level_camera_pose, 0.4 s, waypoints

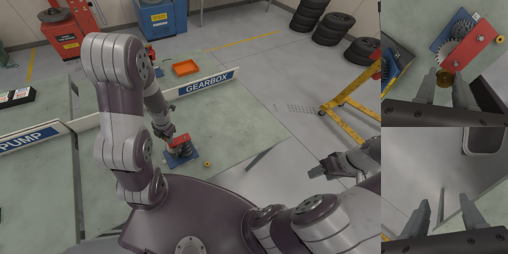R 493 573 158, 1 100 0, -99 1 10, 54. L -115 629 350, 0 100 0, 82 0 -57, 30. Base. Camera 1683, 0 83 55, 100 0 0
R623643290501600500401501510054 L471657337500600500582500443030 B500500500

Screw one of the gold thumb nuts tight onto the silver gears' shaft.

L476659338500600500582500443000
